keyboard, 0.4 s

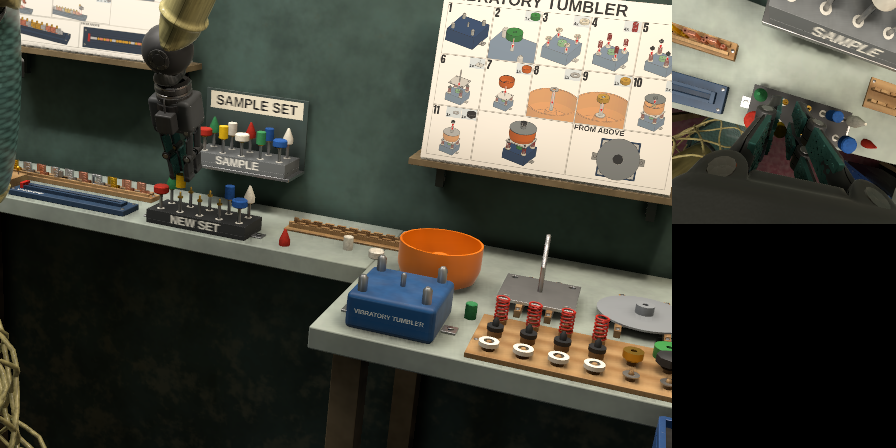R -244 409 1591, 10 94 32, 94 1 -33, 16. Camera 520, 2 30 95, 100 -8 0

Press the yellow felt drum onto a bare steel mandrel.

> f8 x16
